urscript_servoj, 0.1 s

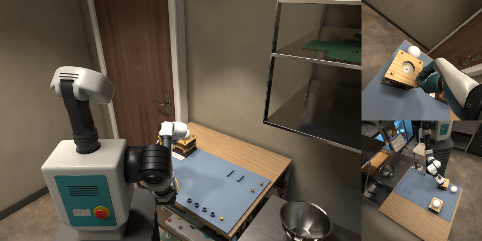R joints 26 -1 100 25 -97 -37, 523 -147 128, 1 0 -100, 69 72 1, 0, tips 15 42 123, 24 49 125, 7 53 126, -10 40 60, -21 40 55. Torso joints 443. Base. Camera -640 -303 983, 87 5 -48, 3 -100 -5
servoj([0.4515, -0.0162, 1.7531, 0.4407, -1.7010, -0.6377])
rq_move(255)
set_thumb([0.015, 0.042, 0.123])
set_index([0.024, 0.049, 0.125])
set_middle([0.007, 0.053, 0.126])
set_ring([-0.010, 0.040, 0.060])
set_little([-0.021, 0.040, 0.055])
set_torso([0.443])
set_base([0.000, 0.000, 0.0000])

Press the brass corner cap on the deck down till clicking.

servoj([0.4535, -0.0190, 1.7504, 0.4358, -1.7090, -0.6360])
set_thumb([0.017, 0.059, 0.116])
set_index([0.021, 0.041, 0.121])
set_middle([0.005, 0.042, 0.120])
set_ring([-0.010, 0.041, 0.058])
set_little([-0.021, 0.040, 0.053])
set_base([0.000, 0.000, -0.0002])
